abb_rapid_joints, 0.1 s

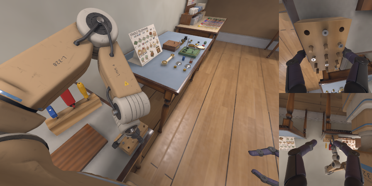R joints 81 69 -96 95 -43 45 -52, 371 -263 125, 0 85 -53, -100 0 0, 46, tips 0 -32 145, 0 31 146. L joints 109 4 -127 133 -65 -18 115, 293 184 40, 23 11 -97, 13 98 15, 84, tips 0 49 145, 0 -51 147. Torso joints 461. Base. Head 28 44. Camera 97 37 554, 63 34 -70, 47 -88 0
T_ROB_R: MoveAbsJ [81.1,69.1,-95.7,95.1,-43.2,45.5,-52.2], vmax, fine, tool0;
T_ROB_R: g_MoveTo 46.3;
T_ROB_R: Set_thumb [0.0,-32.1,145.4];
T_ROB_R: Set_index [0.0,30.7,146.3];
T_ROB_L: MoveAbsJ [108.7,3.8,-127.3,133.2,-64.6,-18.1,115.1], vmax, fine, tool0;
T_ROB_L: g_MoveTo 83.9;
T_ROB_L: Set_thumb [0.0,49.3,145.4];
T_ROB_L: Set_index [0.0,-51.2,146.9];
Set_torso [460.5];
Set_base [0.0,0.0,0.0];
Set_head [27.9,44.0];

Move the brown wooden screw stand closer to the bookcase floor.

T_ROB_R: g_MoveTo 46.2;
T_ROB_R: Set_thumb [0.0,-32.0,145.4];
T_ROB_R: Set_index [0.0,30.8,146.3];
T_ROB_L: MoveAbsJ [109.0,3.8,-127.2,133.3,-64.7,-17.8,115.2], vmax, fine, tool0;
T_ROB_L: g_MoveTo 69.4;
T_ROB_L: Set_thumb [0.0,5.1,134.9];
T_ROB_L: Set_index [0.0,16.8,117.8];
Set_base [0.1,0.0,0.0];
